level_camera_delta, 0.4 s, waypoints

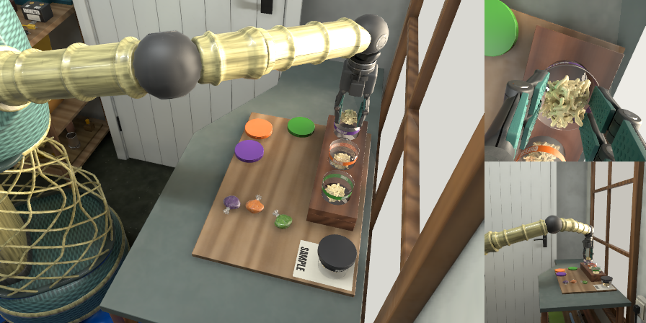R 286 707 868, 1 100 1, 97 -1 -25, 44. Camera 1631, 0 71 70, 100 -1 0

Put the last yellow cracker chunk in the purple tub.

R500499500500500500510
